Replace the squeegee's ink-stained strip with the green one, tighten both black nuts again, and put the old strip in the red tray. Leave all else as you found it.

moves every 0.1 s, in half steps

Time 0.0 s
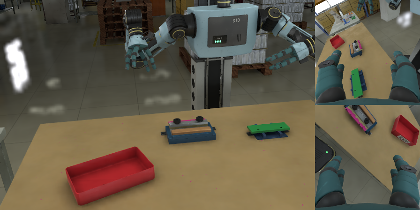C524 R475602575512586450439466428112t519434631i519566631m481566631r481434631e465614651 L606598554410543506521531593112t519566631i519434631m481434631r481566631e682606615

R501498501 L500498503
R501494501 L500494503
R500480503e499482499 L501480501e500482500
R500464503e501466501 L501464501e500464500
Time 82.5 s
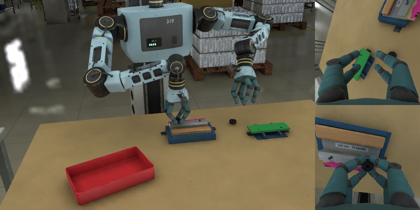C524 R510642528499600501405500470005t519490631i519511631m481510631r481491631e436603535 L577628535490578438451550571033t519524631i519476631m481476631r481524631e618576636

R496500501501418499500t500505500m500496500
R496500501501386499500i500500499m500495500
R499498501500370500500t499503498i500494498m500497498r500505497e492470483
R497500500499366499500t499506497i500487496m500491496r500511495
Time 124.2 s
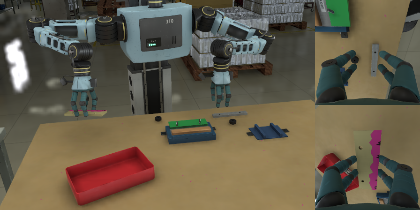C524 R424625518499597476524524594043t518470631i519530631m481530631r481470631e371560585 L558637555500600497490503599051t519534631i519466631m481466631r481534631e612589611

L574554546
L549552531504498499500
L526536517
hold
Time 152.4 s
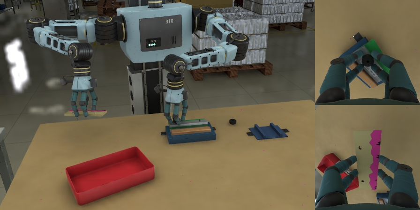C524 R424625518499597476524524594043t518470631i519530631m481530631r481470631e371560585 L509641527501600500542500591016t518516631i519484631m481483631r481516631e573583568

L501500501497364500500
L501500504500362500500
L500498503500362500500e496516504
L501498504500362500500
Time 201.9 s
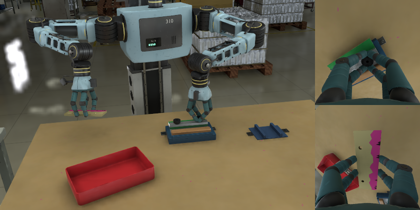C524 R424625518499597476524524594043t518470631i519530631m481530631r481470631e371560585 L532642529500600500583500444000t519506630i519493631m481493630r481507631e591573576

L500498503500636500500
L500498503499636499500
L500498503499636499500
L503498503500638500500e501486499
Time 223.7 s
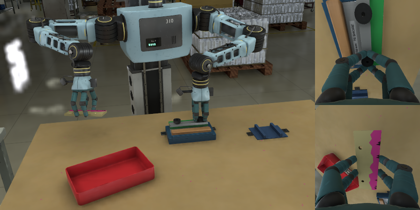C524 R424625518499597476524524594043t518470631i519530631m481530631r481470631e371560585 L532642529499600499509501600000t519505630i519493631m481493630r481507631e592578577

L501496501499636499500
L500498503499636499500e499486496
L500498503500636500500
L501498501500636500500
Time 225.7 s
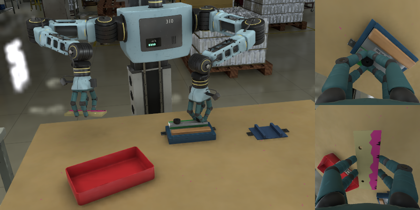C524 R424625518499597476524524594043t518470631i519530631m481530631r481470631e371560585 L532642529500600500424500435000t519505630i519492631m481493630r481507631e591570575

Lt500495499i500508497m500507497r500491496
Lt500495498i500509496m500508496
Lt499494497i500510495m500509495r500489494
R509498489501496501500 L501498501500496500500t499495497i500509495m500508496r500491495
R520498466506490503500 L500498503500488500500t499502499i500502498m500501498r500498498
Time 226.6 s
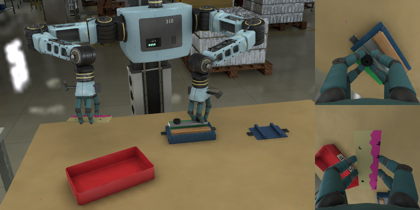C524 R431625503499598482509518598043t518470631i519530631m481530631r481470631e376565566 L532642529500600500450500413013t519515631i519486631m481486631r481514631e591571575

R561500385511464506500 L501500504500386500500t500501500i500498500m500498500r500502500e501502501
R561500385511464503500 L501500504500384500500
R561502385511464503500e594516393 L500500503500384500500
R561510385511464503500m500477494 L500498503500384500500
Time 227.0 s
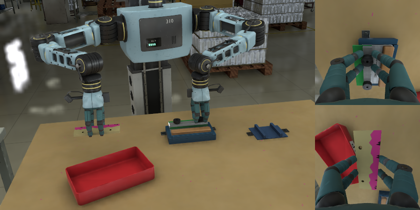C524 R441626483500600491487509599043t518470631i519530631m481530631r481470631e390570545 L532642529500600500518500402017t519516631i519483631m481483631r481516631e591572576

R558518388508464503500 L501498501500384500500
R555532394508466503500 L503498503500384500500e500502500
R548540410507470502500 L503500503500406500500
R539546435506474500500e607502451 L500498503500444500500
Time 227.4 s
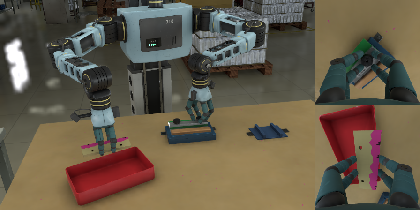C524 R451632464500600499466501594043t518470631i519530631m481530631r481470631e411573530 L532642529500600500576500435016t519516631i519483631m481484631r481516631e591572576

R523534460503482500500e575488472
R508514479e543482482
hold
hold
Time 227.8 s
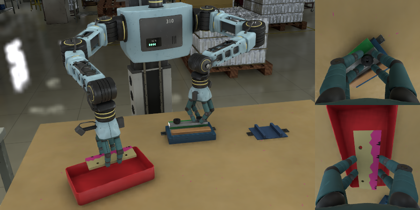C524 R454636459500600501459499591043t518470631i519530631m481530631r481470631e420571527 L532642529500600500582500443016t519516631i519483631m481484631r481516631e591572576

hold
hold
Lt500495500i500505500m500505500r500496500
hold
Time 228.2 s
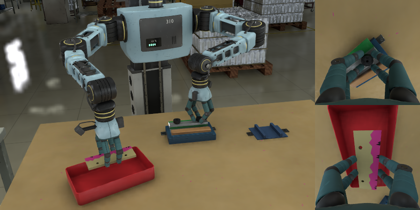C524 R454636458500600500459500591043t518470631i519530631m481530631r481470631e420571527 L532642529500600500582500442012t519514631i519486631m481486631r481515631e591572576

L501500504500504500500t500495500i500505500m500505500r500496500
L501500504500508500500t500495500i500505500m500505500r500496500
L501500501500514500500t500495500i500505500m500505500r500496500
L501500501500520500500t500495500i500506500m500505500r500496500
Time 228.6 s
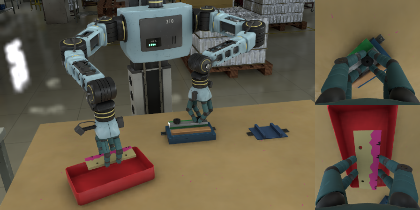C524 R454636458500600500459500591043t518470631i519530631m481530631r481470631e420571527 L532642529500600500578500438003t519509632i519490632m481490631r481510631e591572576

L501500501500544500500t499500500i500506500m500499500r500496501
L501500501500582500500i500506499r500495500
L501500501500614500500r500495500
L501500501500630500500t500495498i500507497m500507498r500495497
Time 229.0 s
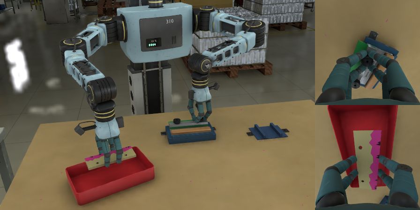C524 R454636458500600500459500591043t518470631i519530631m481530631r481470631e420571527 L532642529500600500539500408001t518508631i519491633m481490631r481508632e591572575

L500500503500634500500t500491497i500512494m500512496r500491495e497490497
L500500503500636500500t500491497i500514493m500512495r500489494
L501498501499612501500t500495498i500512495m500508497r500491496
L501498501499568501500t499496498i500512495r500491496
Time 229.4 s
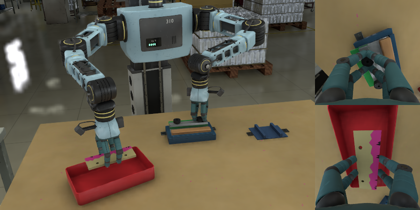C524 R454636458500600500459500591043t518470631i519530631m481530631r481470631e420571527 L532642530500600500466500406000t520502629i519492632m481498629r481507631e591571575

Li500512495
L501496501500508500500t499497499i500513494m500505498r500490496
Lt499496498i500514493m500506497r500489495
Li500516492m500507496r500488494
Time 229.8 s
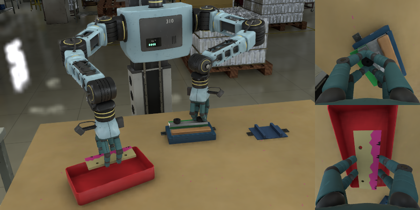C524 R454636458500600500459500591043t518470631i519530631m481530631r481470631e420571527 L532642530500600500460500409000t520501629i519493632m481499629r481507631e591571575

Lt499496498m500507496
L501498501500496500500t499498499i500513494m500505497r500490495
L501498501500488500500t499505501i500504497m500497500r500497498
L501498501500464500500t499513502i500494499m500488502r500506500
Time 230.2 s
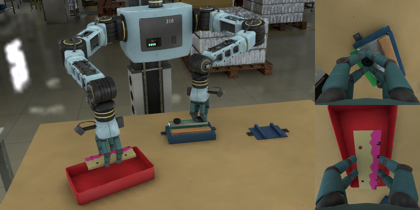C524 R454636458500600500459500591043t518470631i519530631m481530631r481470631e420571527 L532642530500600500464501407000t520503629i519492631m481498629r481507630e591571575

L501498501499426499500t499514502i500491499m500486502r500509500
L501498501499396499500t499514502i500491500m500485502r500510501e500500500
L500498503499380499500t499510501i500492500m500487502
L500498506499376501500t500503500m500490501r500503500
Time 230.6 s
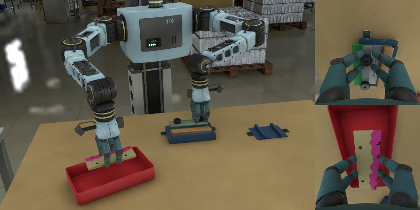C524 R454636458500600500459500591043t518470631i519530631m481530631r481470631e420571527 L532642529501600500524500403019t519518631i519483631m481483631r481517631e591571575

L500498503499374501500t500499500i500499500m500498500
L501498501500398500500i500501500m500502500r500499500
L501500501500438500500i500502500
hold
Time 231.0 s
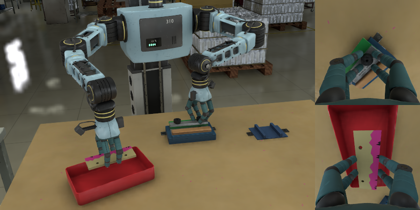C524 R454636458500600500459500591043t518470631i519530631m481530631r481470631e420571527 L532642529501600500571500430017t519516631i519483631m481483631r481516631e591573576

L500500503500494500500
L501498504m500501500
hold
Lt500495500i500504500m500505500r500495500
L501498501500502500500
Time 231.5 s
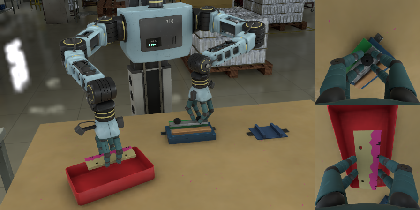C524 R454636458500600500459500591043t518470631i519530631m481530631r481470631e420571527 L532642529501600500572500431012t519514631i519485631m481486631r481514631e591573576

L501498501500504500500t500495500i500504500m500505500r500495500
L501498501500508500500t500495500i500504500m500505500r500495500
L500498503500514500500t500499500i500499500m500505500r500495500e499494499
L500500503500520500500t500501500m500505500r500495500
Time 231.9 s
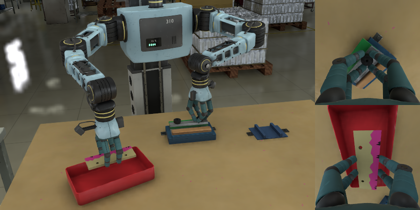C524 R454636458500600500459500591043t518470631i519530631m481530631r481470631e420571527 L532642529501600501568500427009t519511631i519486631m481491631r481508631e591573576

L500500503500540500500m500505500r500495500
L501500501500568500500t500497499i500504499m500502499r500498499
L501500501500592500500t500493498i500509497m500506497r500494497
L501500501500604500500t500495498i500507498m500505497r500495497e497494497
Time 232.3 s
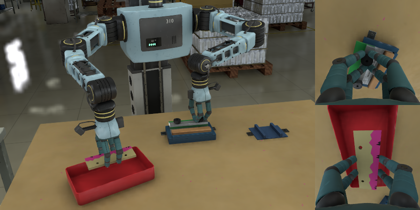C524 R454636458500600500459500591043t518470631i519530631m481530631r481470631e420571527 L532642529501600500532500405003t519507630i519488631m481494630r481507631e591572575

L500498503501608501500i500507498r500494497
L500498503501610501500t499497499i500508497m500505497r500492496
L501498504501590501500i500508497m500506497r500490496
L501498504499556501500t499497499i500509496m500506497r500489495
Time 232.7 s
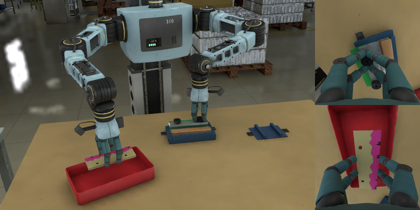C524 R454636458500600500459500591043t518470631i519530631m481530631r481470631e420571527 L532642529501600501473501404000t520504629i519489630m481497629r481508631e591571575

Li500511496m500507497r500487494
Lt499497498i500512495m500508496r500486493
hold
Lt499497499r500485493
L501496501500516500500
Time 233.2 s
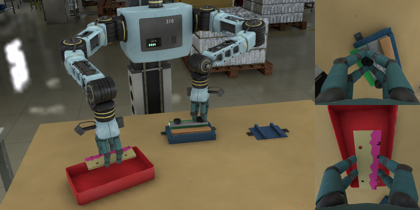C524 R454636458500600500459500591043t518470631i519530631m481530631r481470631e420571527 L532642529500600500468500405000t520503628i519490630m481497629r481508631e591571575

L501496501500544500500e497490497
L501496501500570500500
L501496501500582500500
L501496501500570500500t499498499i500512495m500508496
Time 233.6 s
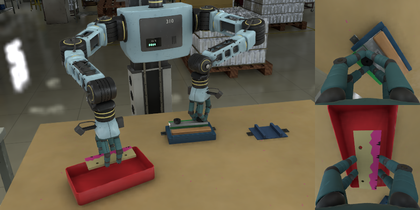C524 R454636458500600500459500591043t518470631i519530631m481530631r481470631e420571527 L532642529500600500438501421000t520502628i519490630m481498629r481509631e591570575

L501498501500542500500
Li500513495r500484493
hold
hold
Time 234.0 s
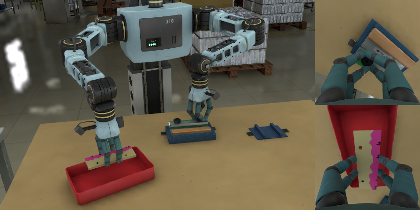C524 R454636458500600500459500591043t518470631i519530631m481530631r481470631e420571527 L532642530501600500425501434000t520501628i519489631m481499628r481510632e591570575

R506518503500508500500
R510536502500516500500 Lt499504501i500507497m500499499r500490495
R508552503500518500500 Lt499515502i500495499m500486502r500504498
R506556503500512500500 L501498501500502500500t499522503i500487500m500477503r500513499
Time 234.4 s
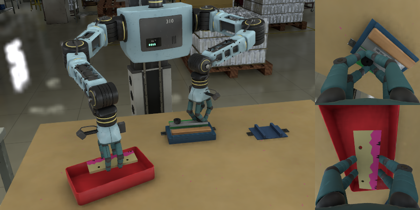C524 R455641458500600500466500594043t518470631i519530631m481530631r481470631e422573527 L532642529501600500425501434000t520503628i519488630m481499627r481511632e591570575

R503556503 Lt499524504i500486501m500474504r500514500
R501552504 L504494504t499515502i500487501m500474503r500511500
R501538504 L507474505497498500500t499505500i500495500m500486501
R501526504 L510452505493492501500i500499500m500497500
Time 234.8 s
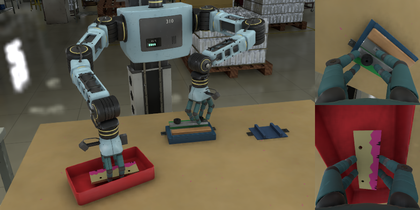C524 R455651458500600501468499595043t518470631i519530631m481530631r481470631e424578527 L532641529501600500425501434035t519526631i519474631m481473631r481524631e591570575

L517440506486482502500t500499500m500502500
R501504504 L531444507479474503500t500499500m500503500
L548460511476468503500
L560474510474466504500e557484557
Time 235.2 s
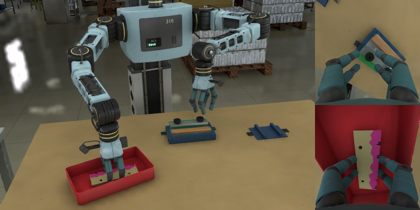C524 R455653459500600500468500595043t518470631i519530631m481530631r481470631e425579527 L537631530500599489434491425033t518525631i519475631m481474631r481525631e598565581

L566486513474464507500m500501500e559490565
L567492512473466509500
L569496513474466510500
R500498503 L569496513473466511500
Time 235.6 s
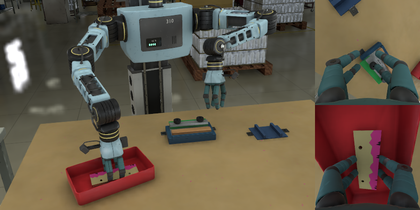C524 R455653459500600500468500595043t518470631i519530631m481530631r481470631e425579527 L548630531499596472452475416033t518525631i519475631m481475631r481525631e608564593

L569496513474466513500
L566496513474468513500
L566496513474468516500
L566496513474468516500
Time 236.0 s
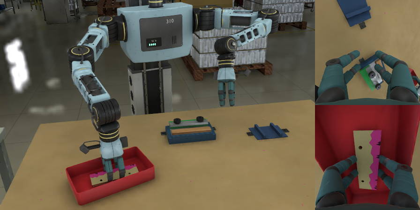C524 R455653458500600500468500595043t518470631i519530631m481530631r481470631e425579527 L560629533498590457473458413033t518525631i519475631m481475631r481525631e616567609

L567494512474470519500
L567496512474470519500
L565496512474472519500
L557496513478476517500
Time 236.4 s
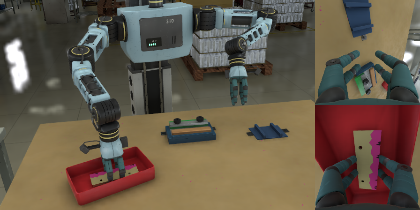C524 R455653459500600500468500595043t518470631i519530631m481530631r481470631e425579527 L572628534498582443494443418033t518525631i519475631m481475631r481525631e619568626

L538496509484484512500
hold
hold
hold
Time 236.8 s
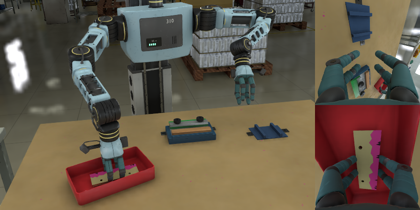C524 R455653459500600500468500595043t518470631i519530631m481530631r481470631e425579527 L577627535498577437503437423033t518525631i519475631m481475631r481525631e619568633

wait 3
L499500501
R497498503 L497500500
hold
hold
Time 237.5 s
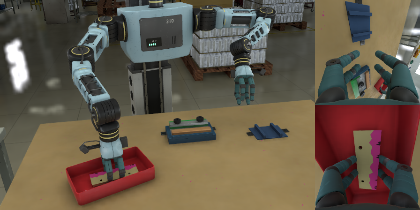C524 R455653459500600500468500595043t518470631i519530631m481530631r481470631e425579527 L577628535498578437503437422033t518525631i519475631m481475631r481525631e619568632

hold
R500498503t500511498i500482495m500483496r500518496
Rt500504499i500494499m500494499r500506499
Rt500499500i500501500m500501500r500499500
Rt500497500i500503500m500503500r500497500
Rt500495500i500504500m500504500r500496500
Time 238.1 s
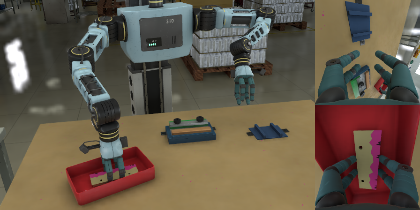C524 R455653459500600500468500595048t518468631i519532631m481532631r481468631e425579527 L577628535498578437503437422033t518525631i519475631m481475631r481525631e619568632

hold
Ri500502500
Rr500498500
R500494503
R500468503
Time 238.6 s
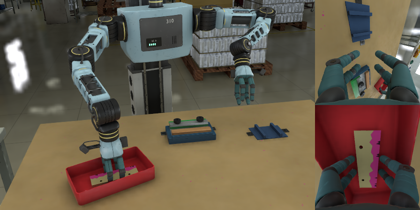C524 R455653459500600500468500595054t518465631i519535631m481535631r481465631e425579527 L577628535498578437503437422033t518525631i519475631m481475631r481525631e619568632

R500438503497500500500
R497410506492500500500
R497398511483500499500e437452511
R493402528472500496500e408452527
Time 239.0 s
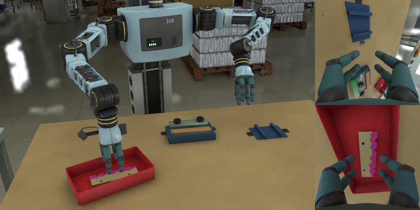C524 R455639459500600495468505595054t518465631i519535631m481535631r481465631e417573528 L577628535498578437503437422033t518525631i519475631m481475631r481525631e619569632

R493418549462500494500 Le500496494
R489438572456500494500
R490456587454500494500 L499498501500500500500
R488468594454500494500 L500500503
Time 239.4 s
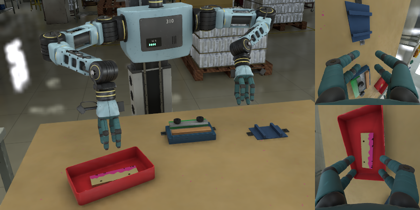C524 R453627468503595470468529590054t518464631i519535631m481535631r481465631e397566538 L577628535498577437503437422033t518525631i519475631m481475631r481525631e619568632

R490472596456500494500
R491476589459500494500
R493480576465500494500
R496488549478500496500
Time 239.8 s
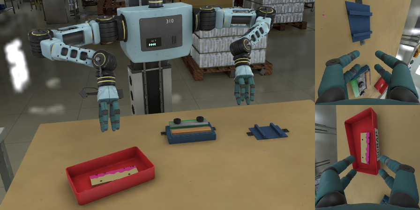C524 R452622483506584446470553579054t518464631i519535631m481535631r481465631e383567552 L577628535497578437503437422033t518525631i519475631m481475631r481525631e619568632

R499494525
hold
hold
hold
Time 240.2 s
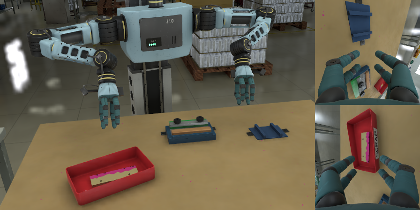C524 R452622486507582443471556577054t518464631i519535631m481535631r481465631e382567554 L577628535497578437503437422033t518525631i519475631m481475631r481525631e619568632

hold
hold
hold
hold
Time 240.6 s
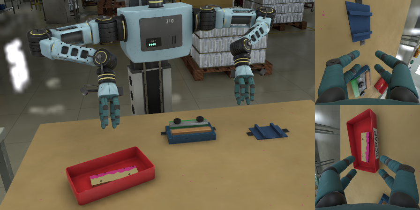C524 R452621486507582443471556577054t518464631i519535631m481535631r481465631e382567554 L577628535498578437503437422033t518525631i519475631m481475631r481525631e619568632

hold
hold
hold
hold
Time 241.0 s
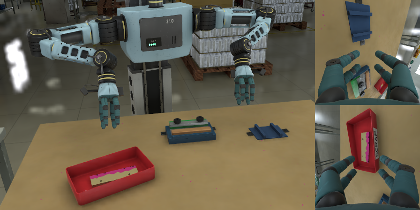C524 R452622486507582443470556577054t518464631i519535631m481535631r481465631e382567554 L577628535498578437503437422033t518525631i519475631m481475631r481525631e619568632

done
